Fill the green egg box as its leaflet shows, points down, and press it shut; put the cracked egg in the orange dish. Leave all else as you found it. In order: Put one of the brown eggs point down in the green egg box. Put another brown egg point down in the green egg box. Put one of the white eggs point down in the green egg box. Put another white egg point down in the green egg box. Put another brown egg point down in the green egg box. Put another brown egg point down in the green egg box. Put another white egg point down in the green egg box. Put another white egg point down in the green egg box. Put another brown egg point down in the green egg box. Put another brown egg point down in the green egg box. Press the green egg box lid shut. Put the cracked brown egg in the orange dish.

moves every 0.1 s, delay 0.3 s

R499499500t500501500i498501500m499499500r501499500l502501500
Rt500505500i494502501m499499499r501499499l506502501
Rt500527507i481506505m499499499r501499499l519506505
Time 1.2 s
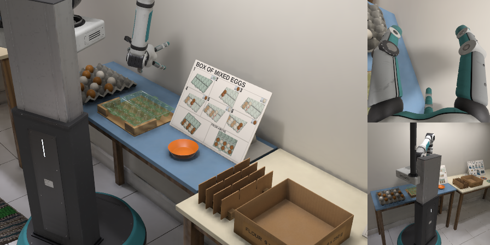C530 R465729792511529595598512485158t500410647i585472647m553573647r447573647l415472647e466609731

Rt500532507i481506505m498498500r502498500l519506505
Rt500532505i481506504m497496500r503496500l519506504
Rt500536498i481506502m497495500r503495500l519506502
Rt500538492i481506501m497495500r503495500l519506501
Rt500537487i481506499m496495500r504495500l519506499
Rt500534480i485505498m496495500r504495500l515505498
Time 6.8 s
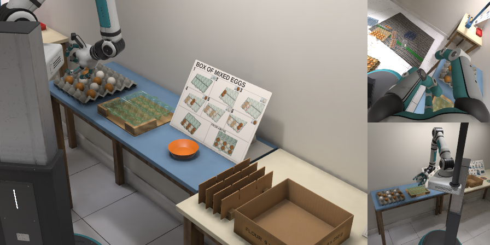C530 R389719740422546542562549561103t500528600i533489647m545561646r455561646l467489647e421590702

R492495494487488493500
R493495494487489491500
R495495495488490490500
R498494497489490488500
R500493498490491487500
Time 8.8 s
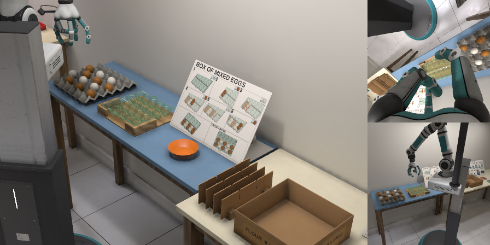C530 R388698752504598482573509568104t500528600i533489647m545561646r455561646l467489647e372566692

R488469528515499489500
R485467527516499490500
R484467525516499492500
R484470521515498495500
R486475517512498496500
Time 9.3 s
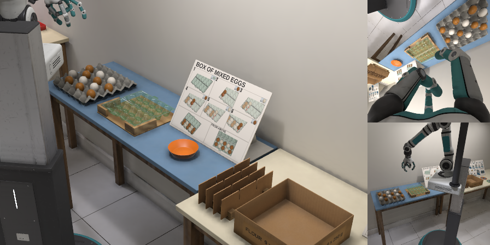C530 R383684767525597504570478568104t500528600i533489647m545561646r455561646l467489647e367564681

R490481512509499498500
R493487508507500499500
R497493503
hold
hold
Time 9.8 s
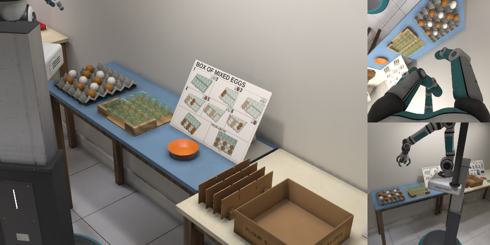C530 R375669779534589529566455560104t500528600i533489647m545561646r455561646l467489647e366563673

hold
hold
hold
R502500499
R503500498
hold
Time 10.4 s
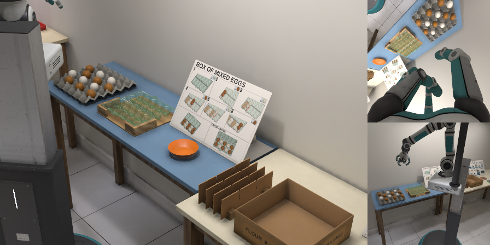C530 R374668779534589531566454560103t500528601i533489647m545561646r455561646l467489647e366563672

R502499499
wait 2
R501500499
R501502499
R501506499e500507499
R501510499e500512498
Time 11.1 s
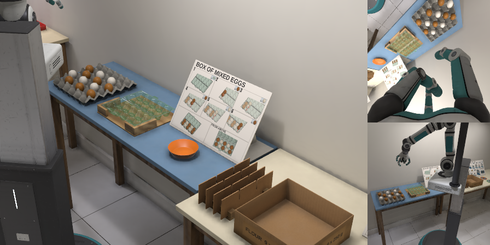C530 R374668779534589531566454560104t500528600i533489647m545561646r455561646l467489647e366563671

R501512499e500515498
R501515499e500517499
R501519499e500520499
R502522499e500521500
R502525499e500521502
